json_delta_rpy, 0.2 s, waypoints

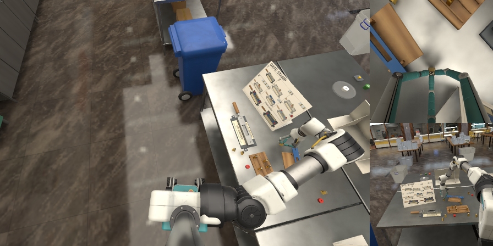R 425 -688 889, 0 -1 -100, 89 45 0, 9, tips 0 -13 199, 13 8 199, -4 3 199. Base. Camera 37 -11 1995, 42 2 -91, 4 -100 -1

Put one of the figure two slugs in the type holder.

{"arm": {"position": {"x": -5.1, "y": 11.7, "z": 39.8}, "rotation": {"roll": -0.4, "pitch": 0.0, "yaw": 3.0}, "grip": 0.00, "thumb": {"thumb_x": 0.0, "thumb_y": 6.2, "thumb_z": -1.9}, "index": {"index_x": -10.0, "index_y": -8.0, "index_z": -4.0}, "middle": {"middle_x": 8.0, "middle_y": -4.0, "middle_z": -3.0}}, "base": {"forward": 0.1, "left": -0.1, "turn_left": 0.0}}
